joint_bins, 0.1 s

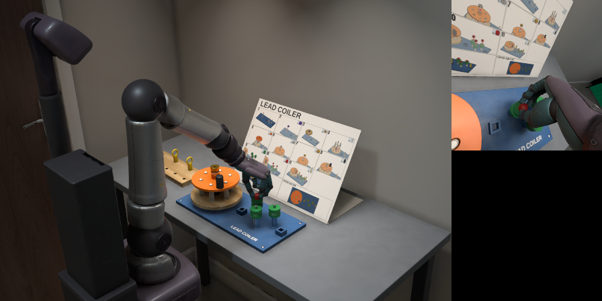R joints -6 5 9 121 -49 42 89, 464 22 895, 0 0 -100, 77 -64 0, 9, tips 14 35 125, 24 58 125, 6 59 125, -10 40 59, -21 40 53. Torso joints 543. Base. Camera -529 -981 1733, 59 68 -44, 74 -67 -5

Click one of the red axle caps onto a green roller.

128 128 128 128 128 128 128 0 127 120 131 129 132 130 128 131 130 128 128 128 128 128 128 128 128 128 128
